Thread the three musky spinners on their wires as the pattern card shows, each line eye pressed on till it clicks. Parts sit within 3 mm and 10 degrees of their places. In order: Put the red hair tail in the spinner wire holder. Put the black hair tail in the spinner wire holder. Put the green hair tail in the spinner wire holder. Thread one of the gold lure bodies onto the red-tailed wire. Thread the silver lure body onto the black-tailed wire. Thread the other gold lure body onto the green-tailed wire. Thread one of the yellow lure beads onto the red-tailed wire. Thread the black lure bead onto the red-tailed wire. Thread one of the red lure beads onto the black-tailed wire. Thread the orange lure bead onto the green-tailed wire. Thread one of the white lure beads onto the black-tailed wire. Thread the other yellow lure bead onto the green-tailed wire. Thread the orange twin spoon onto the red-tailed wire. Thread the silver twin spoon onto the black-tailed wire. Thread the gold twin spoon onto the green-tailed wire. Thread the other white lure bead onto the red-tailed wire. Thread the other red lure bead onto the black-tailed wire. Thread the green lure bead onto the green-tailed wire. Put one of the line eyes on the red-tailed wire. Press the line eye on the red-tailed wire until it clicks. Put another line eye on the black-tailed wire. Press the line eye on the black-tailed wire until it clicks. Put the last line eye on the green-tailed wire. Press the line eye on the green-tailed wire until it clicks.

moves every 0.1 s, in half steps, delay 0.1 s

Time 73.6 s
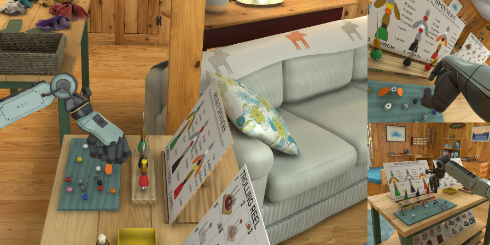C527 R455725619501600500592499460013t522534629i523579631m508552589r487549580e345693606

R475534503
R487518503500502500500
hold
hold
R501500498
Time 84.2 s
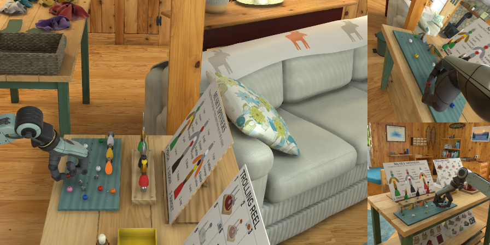C527 R428738622500600500580500560003t522538628i525568631m508552583r487549574e325699597

R568438509500520500500m500500498
R575438509500522500500
R578440509500524500500
R576438510500526500500
R574434511498526499500
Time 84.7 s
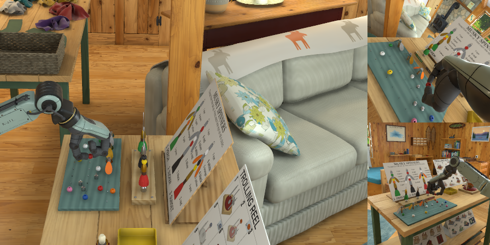C527 R445723624499600500589501545003t522538628i525568631m508552581r487550572e341695599

R571432511498526499500
R568432514498524499500
R570434518498524499500
R572440522500524500500
R573452528501522498500
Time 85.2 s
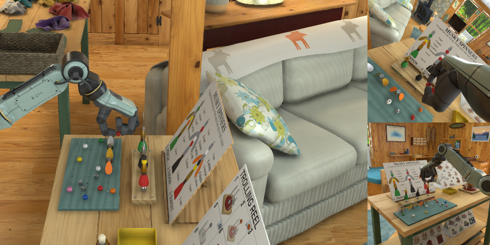C527 R465705628499600500598501522003t522538628i525568631m508552581r487550572e361685604

R566466530500518497500
R551478526498512499500
R532488518498506499500
R515494510500502497500
hold
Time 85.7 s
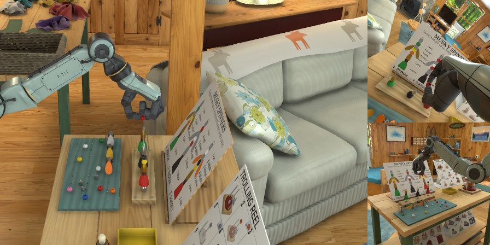C527 R481696635498600500600502507003t522539628i525568631m508552581r487550572e376673611

hold
hold
hold
R500516500
R500530497
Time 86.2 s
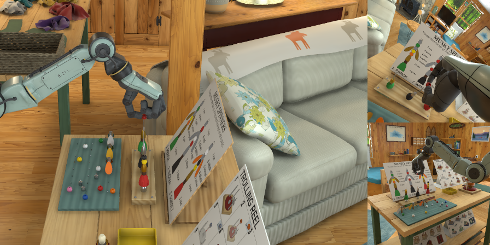C527 R481696635499600500600501507003t522539628i525568631m508552581r487550572e375674611

R500534497
R501528498
R498530499
R498534499
R500550500
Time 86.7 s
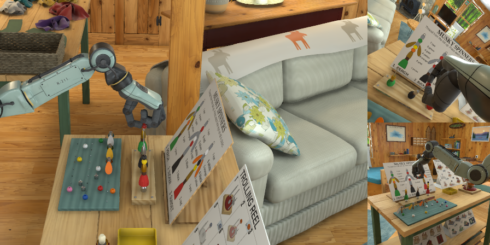C527 R481705634499600500600501507003t522538628i525568631m508552581r487550572e373676610

R502562501
R500558500t500501500i500499500
R500542500t500499500i500501500
R500522500
Rt500499500i500501500
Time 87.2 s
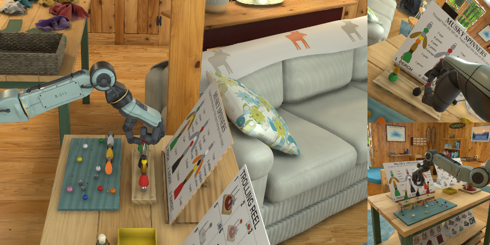C527 R482718634499600500600501508004t522538629i525569631m508552581r487550572e370679609

Rt500499500i500501500
Rt500496500i499504500
Rt500493500i499509499m500500503r500499502
Rt500495500m500500505r500499505
Rt500499500m500500506r500499506
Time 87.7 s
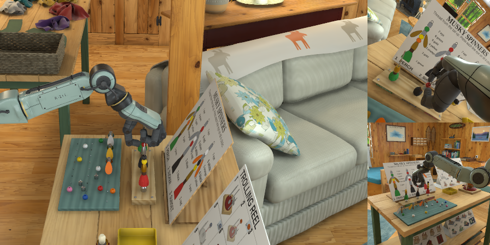C527 R482719634499600500600501507014t522531628i524577630m508552584r487549574e370679609

R499496502t500502500m500500505
R500482500t500503500m500500504r500500503
R500462500
R500436500
R500420500
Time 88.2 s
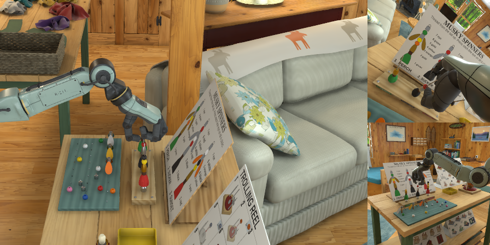C527 R481711635500600500600500507013t522534629i524579630m508552589r487549580e371678610

R497426497500504500500
R492448494499510502500
R483486486499522502500
R473520476500532500500
R466542472500534500500
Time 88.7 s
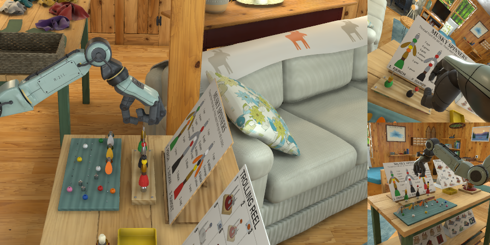C527 R479700632500600500600500495012t522534628i524579630m508552589r487549580e372676611

R466550475499536502500
R468550479499536502500
R468548482500536500500
R468546482500536500500
R465542482499536502500
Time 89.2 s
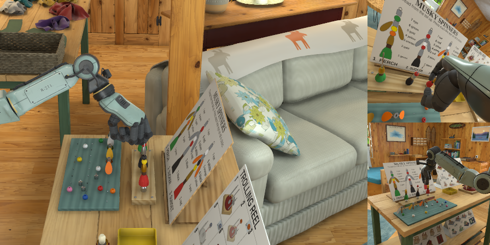C527 R470713626500600501592500462012t522534628i524579630m508552589r487549580e363684611

R467536481499536502500
R466536478499536502500
R472538475499536502500
R478540467498536499500
R486542457498534499500
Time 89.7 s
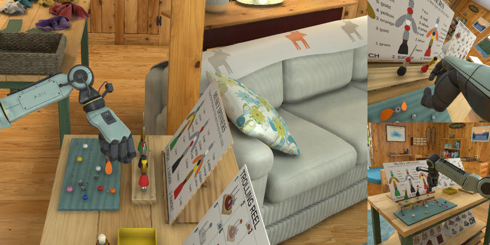C527 R461725619500600500571500430012t522534628i524579630m508552589r487549580e356688611

R492544452499532502500
R497538459499524502500
R500526469500514500500
R500514484500506500500
hold
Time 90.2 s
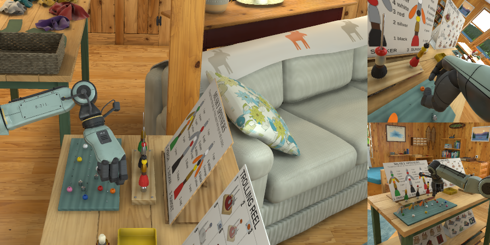C527 R459734609500600500556500417012t522534628i524579630m508552589r487549580e356688609

hold
hold
hold
R498518499
R498536499
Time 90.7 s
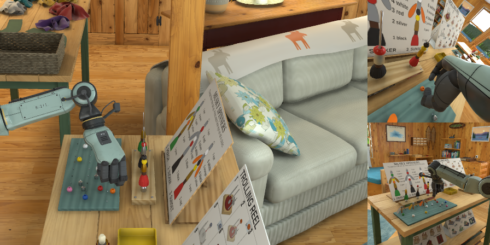C527 R459735609500600500557500418012t522534628i524579630m508552589r487549580e356688609

R498542499
R500536500
R498528499
R500518500i500499500
R500510500t500504500i500495500
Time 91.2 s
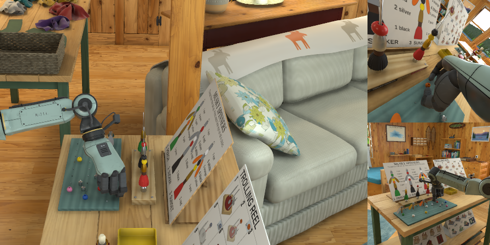C527 R459744609500600500557500418012t522534629i524579630m508552589r487549580e356688609

R500504500
Rt500504500i500495500
Ri500495500
hold
Rt500502500i500495500
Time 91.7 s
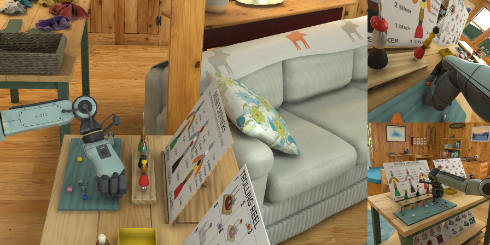C527 R459745609500600500557500418004t522539629i524571631m508552589r487549580e355688609

Rt500502500i500495500
Rt500499499i500499499
R500498500t500500499i500499499m500500497r500500497
R499488502m500499496r500500496
R500474503500496500500t501504499i501497499
R501454511500488500500m500500496r500500497
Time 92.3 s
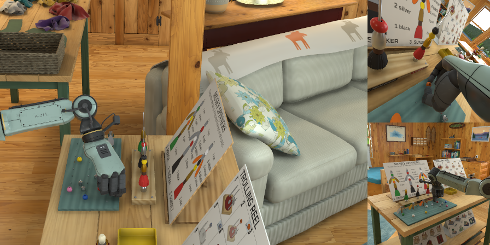C527 R459743609500600500557500418003t522538628i524570630m508552586r487549577e355688609

R502436523500480500500r500501497
R504426539500474500500m500501497
R507424552499468502500t500502499m500501498r500501498
R507426555499464502500i500497499
R506432553500464500500m500500499
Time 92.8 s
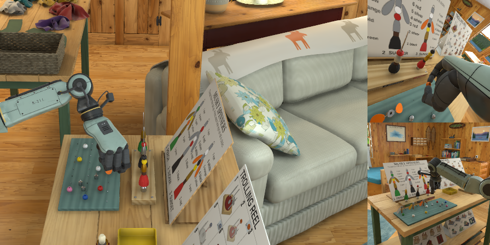C527 R461724619500600499575500434003t522539628i525569630m508553582r487550573e355688611

R507438552502466501500
R510442552502466501500
R514448553500464500500
R516452554500464500500
R520456555502466501500
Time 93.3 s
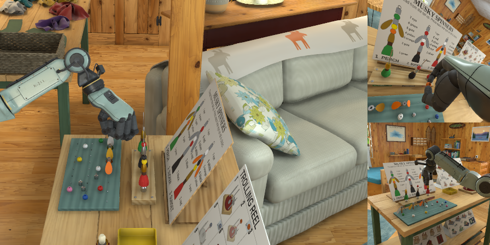C527 R463708633500600499593500462003t522539628i524569630m508553581r487550572e360685615

R524460556503466500500
R532466559503466500500
R539472563500466500500
R547476566500468500500
R548480565503472500500
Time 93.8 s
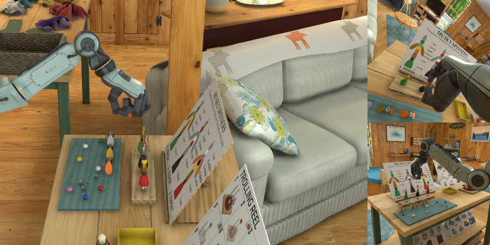C527 R472699650500600499600500494003t522539628i524569630m508553581r487550572e370676620

R538486551503480500500
R526492534501490498500
R513496516501496498500
hold
hold
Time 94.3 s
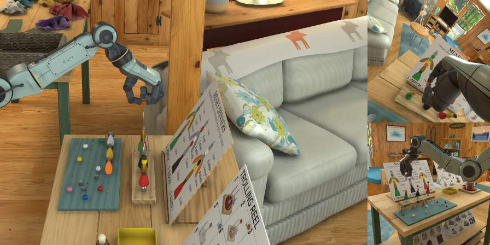C527 R479696660499600499600501507003t522539628i524569630m508553581r487550572e376670623

R500500500
hold
hold
hold
R500514500
R498530499
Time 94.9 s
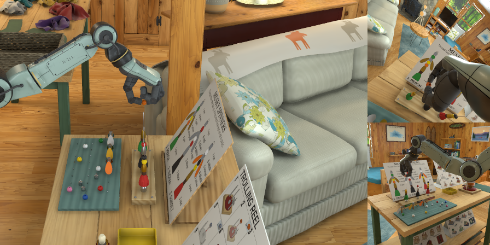C527 R480697660500600500600500507003t522539628i524569630m508553581r487550572e376670623

R498534499
R500530500
R500530500
R498534499
R498548499
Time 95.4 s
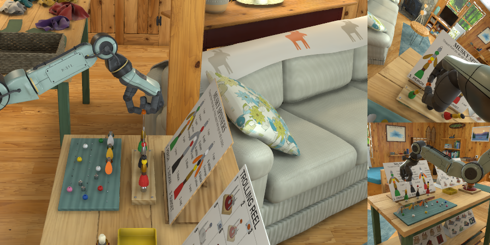C527 R479706660499600500600501507003t522539628i525569630m508553581r487550572e373673622

R500562500i500498499
R500558500t500501500i500499500
R499544502t500499500i500501500
R499522502
Rt500499500i500501500
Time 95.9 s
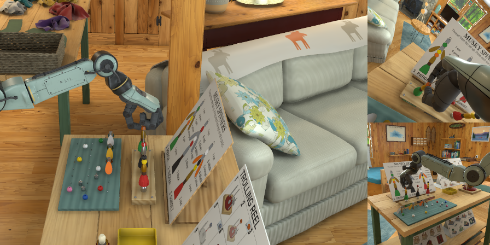C527 R479719660499600500600501507004t522538629i524570631m508553581r487550572e371675621

Rt500498500i500501500
Rt500496500i499503500
Rt500494500i499508499m500500502r500499502
Rt500496500i499508500m500500505r500499504
Rt500499500m500500506r500499505
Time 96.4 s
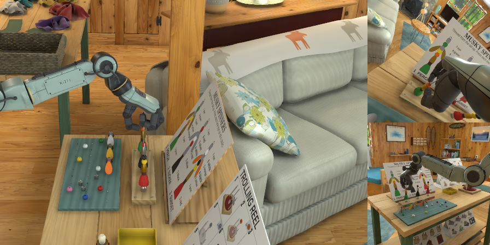C527 R479719660500600500600500507013t522532628i523577630m508552583r487549574e371675621

R500496500t500502500m500500505r500500505
R501484498m500500503r500500503
R501464498r500500502
R500440500m500500501
R500422500
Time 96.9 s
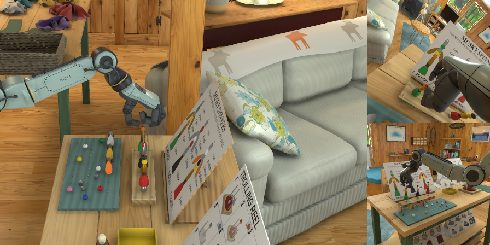C527 R479711660500600500600500507013t522534628i523579631m508552589r487549579e372674622

R499426502
R493442502
R478470511500500500500
R458498520
R436526525
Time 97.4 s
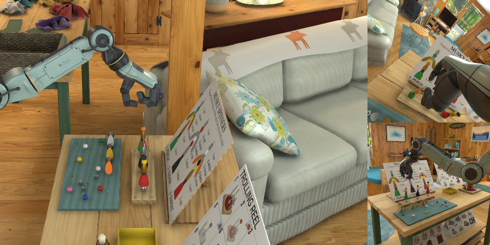C527 R475699662500600500600500507012t522534628i523579631m508552589r487549579e371674623

R425544526
R420556523
R421560518
R422564517
R425566516
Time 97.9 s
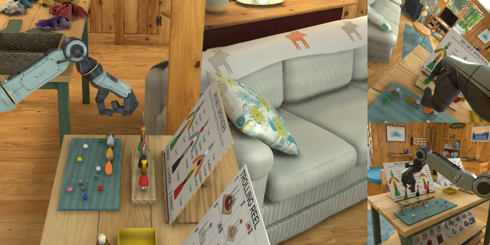C527 R453714668501600500600499507012t522534628i523579631m508552589r487549579e353687621

R425566516
R428562516
R436556515
R446548513
R460538509
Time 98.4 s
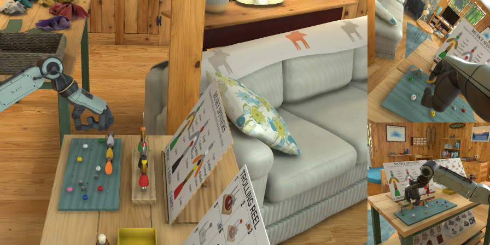C527 R435730672500600500600500507012t522534628i523579631m508552589r487549579e337694617

R472526506
R485514503
hold
hold
hold
hold
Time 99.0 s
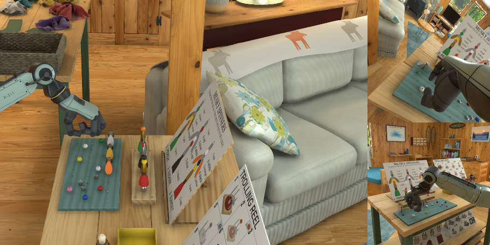C527 R431733673500600500600500507012t522534628i523579631m508552589r487549579e334695616

R499518502501498498500
R499536502
R499542502
R500538500
R500530500
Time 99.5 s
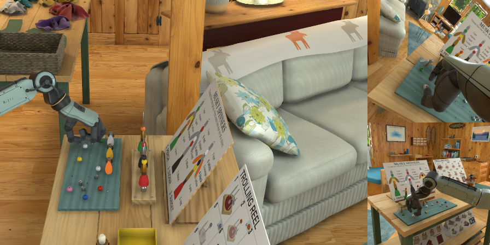C527 R431742673501600500600499508012t522534628i523579631m508552589r487549579e333696615

R498518499t500501500i500498500
R498510499t500504500i500495500
hold
Rt500504500i501495500
R502500501i501495500
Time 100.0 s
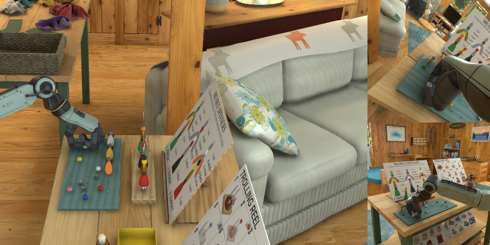C527 R431744673501600500600499508006t522538629i524574631m508552589r487549579e332696614

Ri501495500
R500500500t500502500i500495500
Rt500498500i500499500
Rt500500499i500498499m500500498r500500498
R500498500m500500496r500500496
